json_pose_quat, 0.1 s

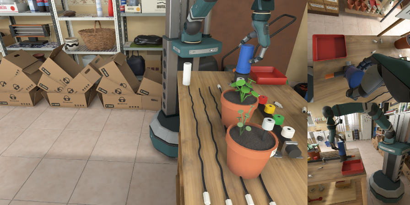R 631 -31 991, -56 -19 -81, 77 25 -59, 65, tips 15 5 124, 22 84 125, 4 85 125. Base. Camera 1338 -658 1249, -83 25 -50, 30 96 -1
{"arm": {"position": [0.631, -0.031, 0.991], "rotation": [0.180, -0.560, -0.768, 0.252], "gripper": 0.065, "thumb": [0.015, 0.005, 0.124], "index": [0.022, 0.084, 0.125], "middle": [0.004, 0.085, 0.125]}, "base": [0.000, 0.000, 0.000]}

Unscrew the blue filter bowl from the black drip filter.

{"arm": {"position": [0.628, -0.029, 0.990], "rotation": [0.118, -0.356, -0.879, 0.295], "gripper": 0.050, "thumb": [0.014, 0.022, 0.123], "index": [0.021, 0.072, 0.124], "middle": [0.004, 0.076, 0.124]}}
